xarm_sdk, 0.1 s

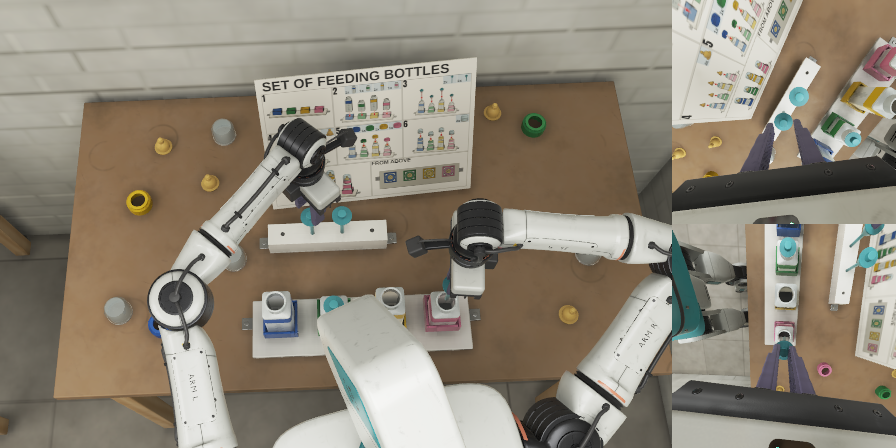R 340 -187 220, 0 0 -100, 96 -29 0, 16. L 553 23 171, 0 0 -100, -89 -46 0, 36. Base. Camera 0 83 1446, 37 -7 -93, -23 -97 -1
right.set_servo_cartesian([339.8, -187.3, 220.3, -179.9, -0.1, 73.0])
right.set_gripper_position(103)
left.set_servo_cartesian([553.2, 23.3, 171.0, -180.0, 0.0, -62.4])
left.set_gripper_position(242)
base.move(0.0, 0.0, 0.0)

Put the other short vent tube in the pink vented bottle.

right.set_servo_cartesian([340.1, -186.8, 212.3, -179.9, -0.1, 73.0])
right.set_gripper_position(56)
left.set_servo_cartesian([553.7, 23.2, 168.2, -179.9, -0.1, -62.3])
base.move(-0.1, 0.0, 0.0)
